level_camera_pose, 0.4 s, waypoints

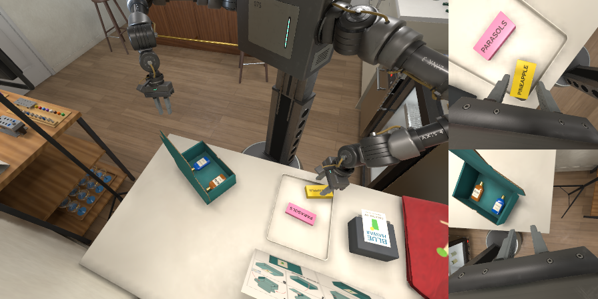R -305 604 668, 4 95 -30, -99 8 13, 30. L 319 769 372, -21 98 0, 3 0 100, 55. Base. Camera 852, -7 80 59, 100 8 0
R424651417504595470401508513030 L580692343479598500503500600055 B500500500

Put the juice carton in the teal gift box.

L581708343479598500503500600061
